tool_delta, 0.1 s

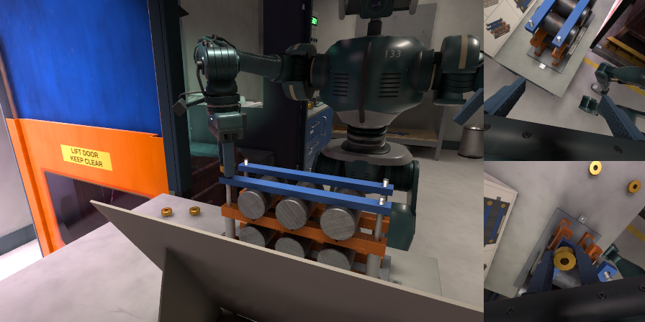R -37 208 588, 2 100 1, -28 0 96, 31. L 422 113 522, -54 83 10, 18 0 98, 110. Base. Camera 417, -1 31 95, 100 2 0

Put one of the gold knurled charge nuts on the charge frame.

R500500500500500500510 L500500500 B500500500
